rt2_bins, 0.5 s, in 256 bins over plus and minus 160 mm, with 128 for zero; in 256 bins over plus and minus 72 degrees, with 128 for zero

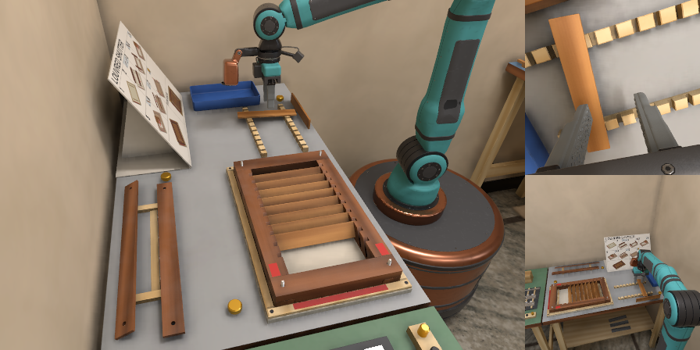R 604 -42 82, -1 7 -100, -2 100 7, 44. Camera 793 966 607, -13 -77 -62, -99 16 2

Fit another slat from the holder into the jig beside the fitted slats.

0 127 108 113 122 128 124 153
